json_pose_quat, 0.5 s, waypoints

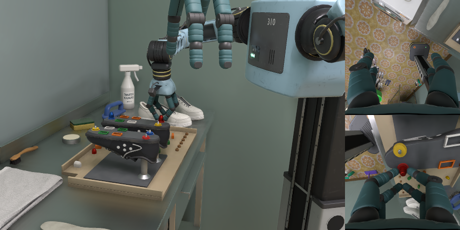R 329 -267 1075, -10 -14 -98, 82 -57 0, 14, tips 18 -14 131, 19 16 131, -19 7 128, -19 -7 128. L 430 388 1361, 0 0 -100, 0 -100 0, 112, tips 19 66 131, 19 -66 131, -19 -66 131, -19 66 131. Base. Camera 574 853 1413, -23 -93 -28, -97 23 3
{"right": {"position": [0.329, -0.267, 1.075], "rotation": [0.042, 0.883, 0.462, -0.076], "gripper": 0.014, "thumb": [0.018, -0.014, 0.131], "index": [0.019, 0.016, 0.131], "middle": [-0.019, 0.007, 0.128], "ring": [-0.019, -0.007, 0.128]}, "left": {"position": [0.430, 0.388, 1.361], "rotation": [0.000, 1.000, 0.001, -0.001], "gripper": 0.112, "thumb": [0.019, 0.066, 0.131], "index": [0.019, -0.066, 0.131], "middle": [-0.019, -0.066, 0.131], "ring": [-0.019, 0.066, 0.131]}, "base": [0.000, 0.000, 0.000]}

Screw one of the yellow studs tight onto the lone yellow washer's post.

{"right": {"position": [0.329, -0.269, 1.089], "rotation": [0.042, 0.883, 0.461, -0.077], "gripper": 0.020, "thumb": [0.019, -0.018, 0.130], "index": [0.019, 0.018, 0.130], "middle": [-0.019, 0.016, 0.130], "ring": [-0.019, -0.016, 0.130]}}
